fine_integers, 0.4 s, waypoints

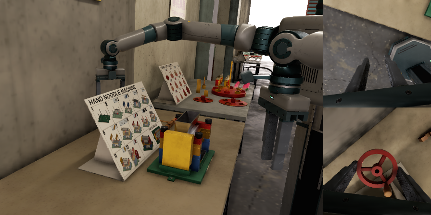R 691 -541 155, -1 -1 -100, -100 2 1, 98. L 491 250 209, -1 0 -100, -32 -95 0, 40. Base. Camera 969 657 483, -40 -88 -27, -91 40 5
69148,-54075,15473,21953,-22304,-67,9755,49067,25033,20886,30961,-5115,-113,4001,0,0,0

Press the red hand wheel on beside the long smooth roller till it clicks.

68259,-54326,16010,22051,-22408,31,8761,48163,24777,21426,30999,-5119,35,4001,-8040,-1908,-33
